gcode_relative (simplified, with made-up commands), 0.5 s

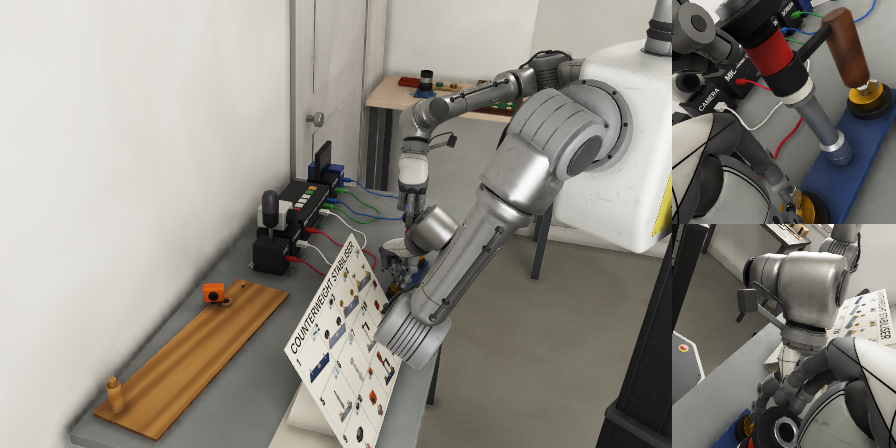R 518 -8 1008, 1 1 -100, -63 78 -1, 56, tips 13 14 134, 26 86 135, 6 87 136, -11 43 71. L 486 62 871, 0 -1 -100, -100 6 0, 2, tips 16 -37 135, 20 -62 136, 7 -48 68, -11 -46 60. Base. Camera -338 1028 1703, 65 -59 -48, -66 -75 3

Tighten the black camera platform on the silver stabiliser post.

T1 G91 G1 X-0.9 Y-0.5 Z0.5 A-0.3 B-0.1 C52.6 S56.1
T2 G91 G1 X0.0 Y0.4 Z0.0 A0.0 B0.0 C0.0 S0.0
